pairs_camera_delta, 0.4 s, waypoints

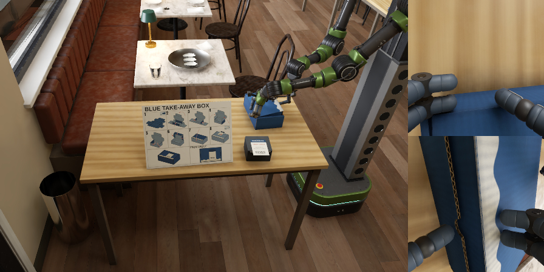R 403 -190 1923, -62 66 42, -76 -39 -52, 44, tips 0 -30 129, 12 31 131, -12 31 131. L 257 -127 1857, -40 68 62, 0 -68 74, 36, tips 0 27 130, 12 -26 131, -12 -26 131. Base. Camera 1173, 3 -76 -65

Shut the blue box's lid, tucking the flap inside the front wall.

R: position x=+6 y=+23 z=+21 rotation rx=-0.1 ry=-0.5 rz=+0.4 grip=+2 thumb thumb_x=+0 thumb_y=-2 thumb_z=+0 index index_x=+0 index_y=+0 index_z=+0 middle middle_x=+0 middle_y=+0 middle_z=+0 | L: position x=+0 y=+0 z=+0 rotation rx=+0.1 ry=+0.0 rz=+0.0 grip=-1 thumb thumb_x=+0 thumb_y=+0 thumb_z=+0 index index_x=+0 index_y=+0 index_z=+0 middle middle_x=+0 middle_y=+0 middle_z=+0 | base forward=+0 left=+0 turn_left=+0.0
